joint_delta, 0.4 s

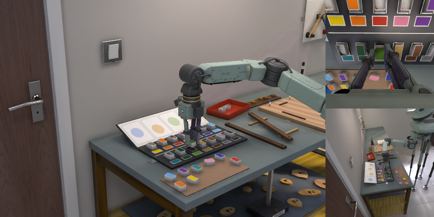R joints 3 105 -86 89 -75 94 82, 628 373 45, -1 -1 -100, 9 -100 1, 21. Torso joints 556. Base. Camera -503 1251 685, 78 -52 -34, -56 -83 -1

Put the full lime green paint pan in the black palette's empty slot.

R502496496507496494504490 B500500500
